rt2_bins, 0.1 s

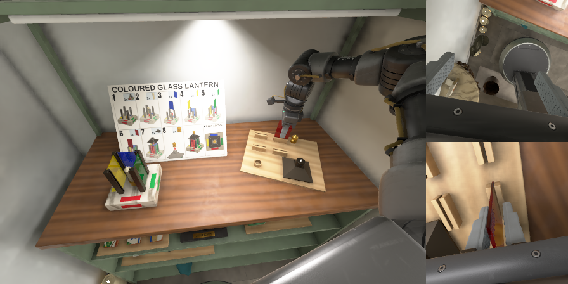R 538 -515 57, 0 0 -100, 78 -62 0, 17. L 298 271 407, 16 7 -98, -13 -99 -9, 110. Base. Head -21 44. Camera 127 -30 539, 67 -26 -69, -37 -93 0

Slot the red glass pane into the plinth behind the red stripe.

0 128 128 128 128 128 128 254 128 128 128 128 128 128 0 128 128 128 128 128
